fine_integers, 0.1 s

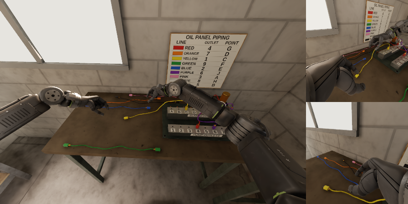R 634 29 151, -13 62 -77, 97 23 2, 17, tips 13 19 105, 13 60 105, 5 36 62, -8 34 56, -18 33 50. L 510 239 176, -21 -60 -77, -96 27 5, 17, tips 13 -19 104, 12 -60 105, 5 -36 62, -8 -34 56, -18 -33 50. Base. Head 0 42. Camera 139 4 571, 74 0 -67, 0 -100 0
63371,2904,15055,-15767,-20043,-5903,1663,1275,1905,10463,1286,6026,10521,541,3629,6192,-846,3375,5570,-1784,3280,4998,50976,23895,17628,15419,-19937,4883,1675,1270,-1876,10427,1250,-5986,10513,521,-3636,6232,-826,-3360,5569,-1779,-3299,5016,0,0,0,11,7331

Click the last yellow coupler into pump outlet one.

63330,2810,15083,-15768,-20035,-5923,1645,1273,1869,10470,1259,6037,10499,540,3609,6185,-848,3379,5565,-1805,3327,4934,50930,23801,17673,15423,-19953,4870,1645,1258,-1888,10427,1254,-6004,10533,524,-3632,6193,-826,-3361,5580,-1762,-3301,5022,-368,1749,799,6,7332
